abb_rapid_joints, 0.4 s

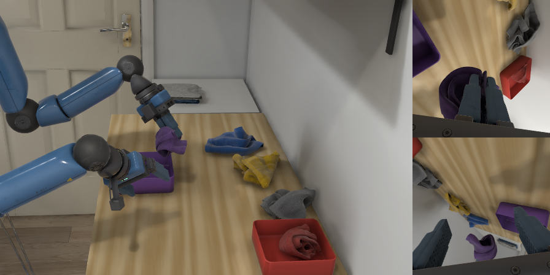R joints -8 -6 119 30 -75 -80, 497 -48 952, 50 56 -66, -85 16 -51, 89. L joints 6 7 113 22 -87 -121, 575 184 968, 55 -32 -77, 66 -39 63, 10. Torso joints 707. Base. Camera 501 -1135 1590, 11 90 -43, 99 -11 3
T_ROB_R: MoveAbsJ [-8.1,-5.6,119.2,30.0,-74.7,-79.9], vmax, fine, tool0;
T_ROB_R: g_MoveTo 89.3;
T_ROB_L: MoveAbsJ [6.2,7.0,112.7,22.4,-86.7,-121.5], vmax, fine, tool0;
T_ROB_L: g_MoveTo 9.8;
Set_torso [707.0];
Set_base [0.0,0.0,0.0];

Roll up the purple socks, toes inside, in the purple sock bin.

T_ROB_L: MoveAbsJ [5.9,7.1,112.8,22.4,-86.0,-120.7], vmax, fine, tool0;
T_ROB_L: g_MoveTo 7.0;
Set_base [0.0,0.1,0.0];
